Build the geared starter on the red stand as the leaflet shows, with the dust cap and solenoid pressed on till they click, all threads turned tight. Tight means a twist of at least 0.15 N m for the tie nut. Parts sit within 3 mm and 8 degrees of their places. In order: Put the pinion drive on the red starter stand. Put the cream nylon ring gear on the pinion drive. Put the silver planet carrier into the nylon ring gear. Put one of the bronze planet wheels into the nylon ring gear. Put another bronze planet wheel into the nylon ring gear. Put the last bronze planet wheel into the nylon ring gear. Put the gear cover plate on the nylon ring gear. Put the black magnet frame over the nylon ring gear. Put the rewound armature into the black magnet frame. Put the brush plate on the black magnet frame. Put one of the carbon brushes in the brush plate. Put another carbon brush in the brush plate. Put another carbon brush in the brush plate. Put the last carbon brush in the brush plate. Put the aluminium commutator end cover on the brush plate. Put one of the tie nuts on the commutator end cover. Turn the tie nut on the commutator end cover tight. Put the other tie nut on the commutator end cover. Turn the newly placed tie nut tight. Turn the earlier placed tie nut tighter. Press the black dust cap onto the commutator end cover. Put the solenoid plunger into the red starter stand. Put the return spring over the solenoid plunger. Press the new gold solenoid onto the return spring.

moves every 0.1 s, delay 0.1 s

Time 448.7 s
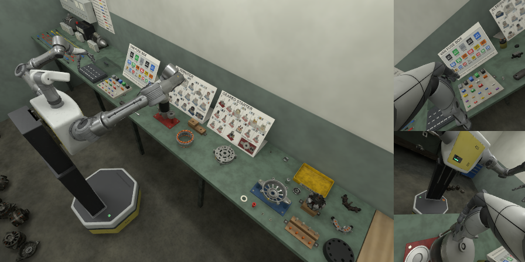C549 R436757544501600499400501502000t518540621i519560623m507549568r489547560e447687467 L294739620500600500432500427104t509510633i525388635m506387635r489387631e202733582

R501501498502555501500t500509497
R501501498502555501500t500509497
R501501498501555500500t500509497e499486457
R501501497501555500500t500509497e496486464
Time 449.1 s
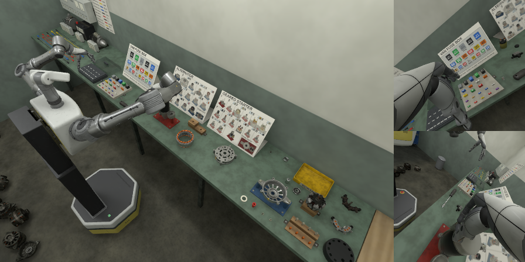C549 R436757544500600499426501568000t518540621i519561623m507549568r489547560e448681451 L294739620500600500432500427104t509510633i525388635m506387635r489387631e202733582

R501501498502554500500t500509497e489478476
R500501498502550500500t500509497
R500500498502532500500t500509497
R500500498501512500500t499507498i501493497
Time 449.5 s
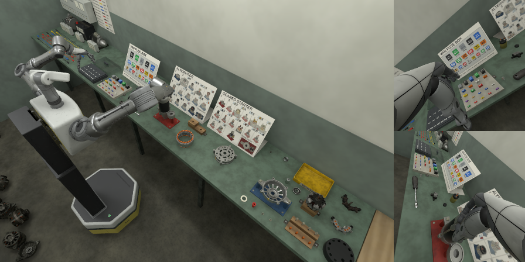C549 R436757544500600500493500600000t518540621i519561623m507549568r489547560e442669442 L294739620500600500432500427104t509510633i525388635m506387635r489387631e202733582

Rt500503500i501497499
Rt500499500i500500499
Ri500501500
hold
